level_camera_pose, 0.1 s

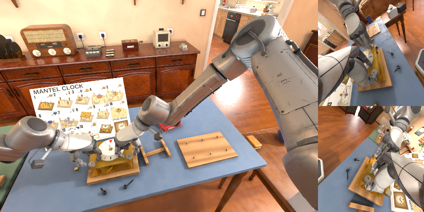R -121 531 374, -3 100 1, -97 -3 -22, 19, tips 14 25 134, 17 75 135, 7 47 79, -11 43 70. L -260 531 341, 2 100 0, -87 2 -49, 19, tips 15 -26 134, 16 -75 136, 7 -47 76, -11 -44 70. Base. Camera 638, 0 61 79, 100 0 0
R470633343497600501403497478019t500500500i500500500m500500500r500500500 L435633335502600500413502451019t500500500i500500500m500500500r500500500 B500500500

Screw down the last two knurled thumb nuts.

R470633344497600498429497430019t500501500r500500501 L435633335502600503451504413019m500500502
